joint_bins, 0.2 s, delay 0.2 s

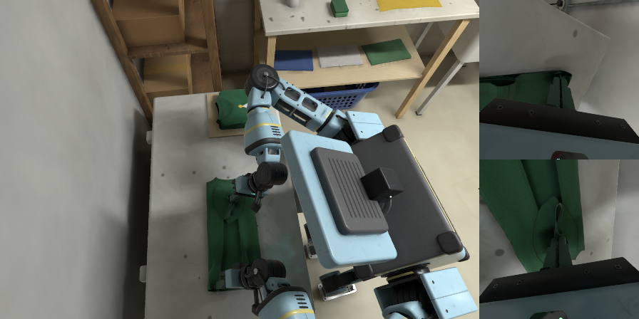R joints 148 45 -106 136 -113 84 10, 480 -181 893, 57 -8 -82, 81 -10 57, 3. L joints 148 28 -114 116 60 -65 1, 576 82 882, 65 -9 -76, 75 -10 65, 2. Torso joints 287. Base. Camera 524 234 1940, -8 -47 -88, -98 21 -3

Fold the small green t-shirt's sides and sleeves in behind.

126 127 126 133 122 131 135 7 128 130 128 136 122 124 135 3 128 128 128 128
